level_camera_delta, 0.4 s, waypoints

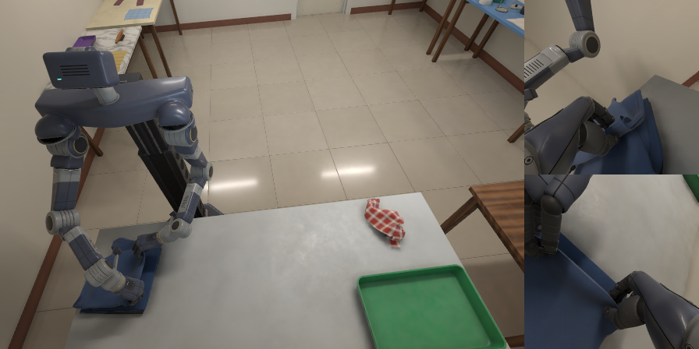R -575 1103 257, -46 88 -14, 89 46 2, 3, tips 16 39 124, 21 58 126, 4 57 126, -13 52 122, -27 52 110. L -576 1099 436, -47 85 -21, 86 50 10, 4, tips 15 -38 124, 20 -58 125, 3 -58 126, -13 -53 123, -28 -53 109. Base. Camera 1176, -3 79 61, 100 4 0

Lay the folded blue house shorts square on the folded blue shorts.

R519513501500500505497t501521491i499485494m500492497r500499499 L520514501499499505496t503480492i500513495m501507496r500502499l500500500 B500500500
